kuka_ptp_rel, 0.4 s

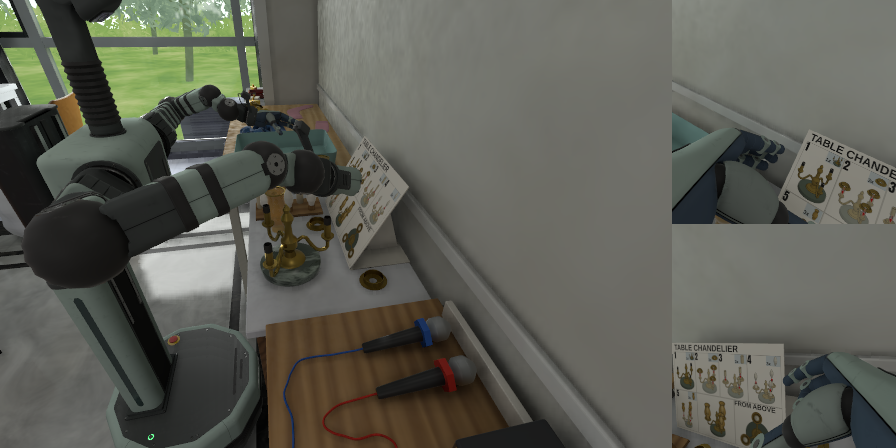R joints 136 64 57 108 29 -20 -1, 528 -169 342, -4 86 -52, 99 -4 -14, 51, tips 13 -4 104, 13 81 105, 5 37 62, -9 34 55. L joints 118 97 86 142 50 30 16, 468 295 317, 67 -62 -41, -68 -73 -2, 81, tips 13 10 103, 18 -89 104, 3 -89 105, -11 -90 102. Torso joints 664. Base. Camera 386 -788 648, 18 81 -55, 98 -21 1

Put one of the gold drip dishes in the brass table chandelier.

R: PTP_REL {A1 -6.04, A2 -21.42, A3 -3.32, A4 -8.30, A5 -4.45, A6 -4.00, A7 -18.63}
R: GRIP(48.1)
R: SET_thumb({thumb_x -0.9, thumb_y 1.0, thumb_z 0.9})
R: SET_index({index_x 0.1, index_y -4.1, index_z 1.0})
L: PTP_REL {A1 0.07, A2 0.08, A3 0.10, A4 0.14, A5 0.15, A6 -0.03, A7 0.12}
